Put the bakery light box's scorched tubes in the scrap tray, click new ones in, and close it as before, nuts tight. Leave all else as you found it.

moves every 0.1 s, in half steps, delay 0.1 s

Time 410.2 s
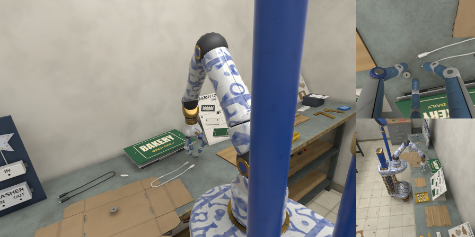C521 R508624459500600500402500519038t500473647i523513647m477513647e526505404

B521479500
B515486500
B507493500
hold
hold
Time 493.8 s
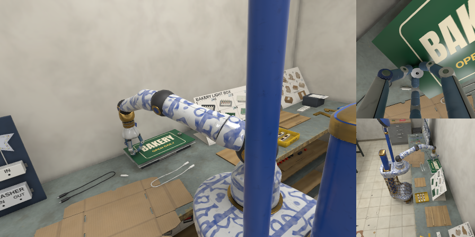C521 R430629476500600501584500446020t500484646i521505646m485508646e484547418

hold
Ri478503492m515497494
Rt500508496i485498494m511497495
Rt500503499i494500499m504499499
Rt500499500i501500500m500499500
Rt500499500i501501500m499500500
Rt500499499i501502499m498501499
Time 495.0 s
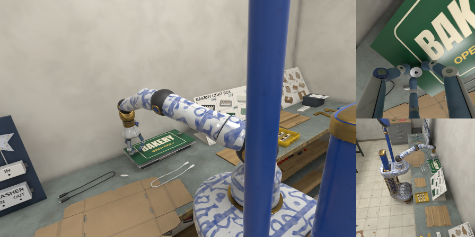C521 R430627476500600501578500438035t500475646i526510646m477508645e485546418

R532446493498490499500t500484500i515511500m484512500
R553440484498488499500t500485500i514509500m485510500
R573438477500486500500i508506500
R587438468500486500500i503502500
R592440462498488499500
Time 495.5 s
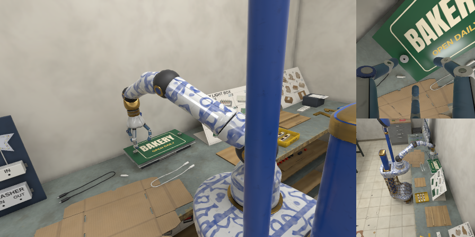C521 R441612473500600501584501446086t500449646i545526647m456525647e491526411

R591446461498488499500
R584454460499486497500
R571464464499486497500
R554472473498488499500
R531484485
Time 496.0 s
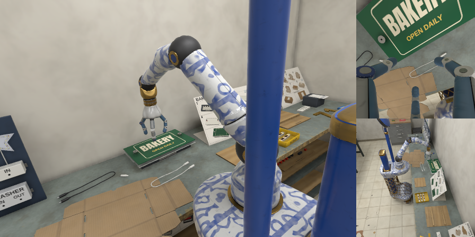C521 R464598463499600501590502456088t500448646i546526647m454526647e507504399

R509496496497498496500
R500500500
hold
hold
hold
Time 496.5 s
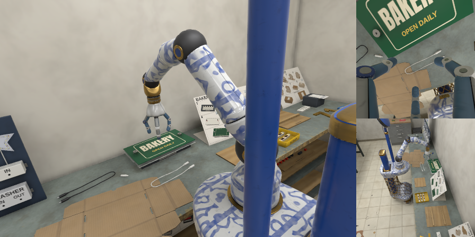C521 R468596461500600500591500459088t500448646i546526647m454526647e510502398

hold
hold
hold
hold
hold
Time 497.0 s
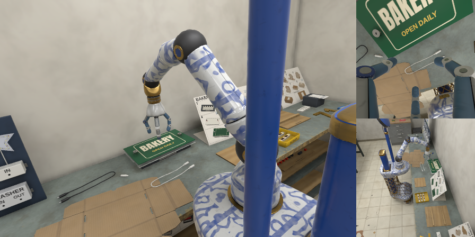C521 R468596461500600499591500459088t500448646i546526647m454526647e510502398

hold
hold
hold
hold
hold
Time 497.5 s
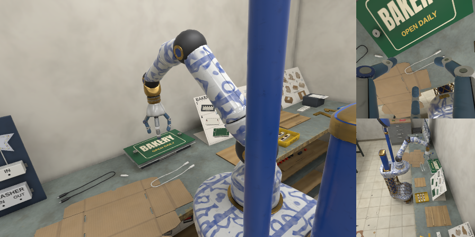C521 R468596461500600499591500459088t500448646i546526647m454526647e510502398

done
